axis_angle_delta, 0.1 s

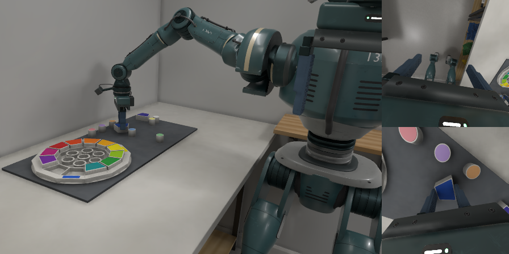R 43 -735 820, 1 1 -100, -63 -78 -1, 41. L 478 51 1126, 0 0 -100, 0 -100 0, 110. Base. Camera 874 62 1215, -82 -48 -32, -52 85 7

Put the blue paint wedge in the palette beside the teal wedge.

right position: 0.5 0.2 2.4; rotation: 0.00 0.00 1.00 2.5; gripper: 3.2
left position: 0.0 0.0 0.0
base: 0.0 0.0 0.0
